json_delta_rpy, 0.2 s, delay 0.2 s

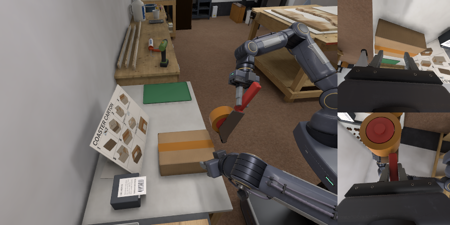R 515 -155 1174, 22 79 -58, -94 0 -34, 22. L 655 -8 1019, 16 -60 -79, 96 27 0, 59. Base. Camera 820 323 1591, -3 -74 -68, -100 6 -3

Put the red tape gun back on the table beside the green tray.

{"right": {"position": {"x": 0.1, "y": 0.0, "z": -0.1}, "grip": 0.00}, "base": {"forward": 7.8, "left": -25.4, "turn_left": 1.7}}
